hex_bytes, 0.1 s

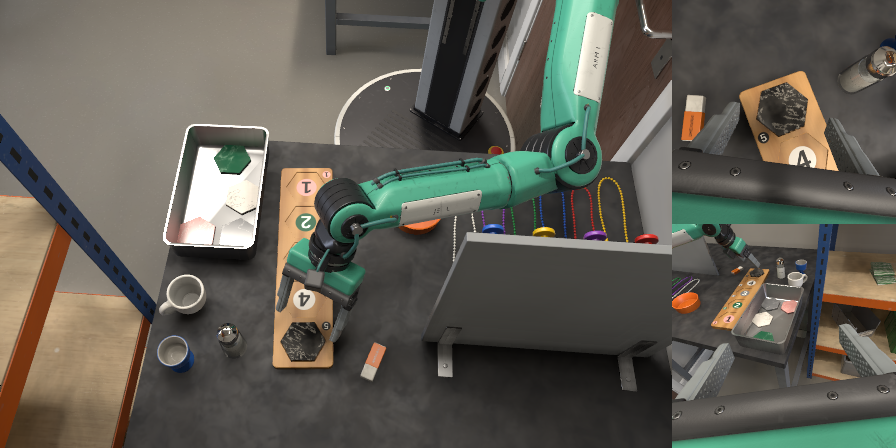R -339 692 837, 24 39 -89, -95 -9 -30, 110. L -44 879 292, -27 84 -47, -87 1 50, 89. Camera 961, 0 89 46, 100 0 0

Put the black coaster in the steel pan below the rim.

8008008008008008000007FF7F98287EB7FF7F237D
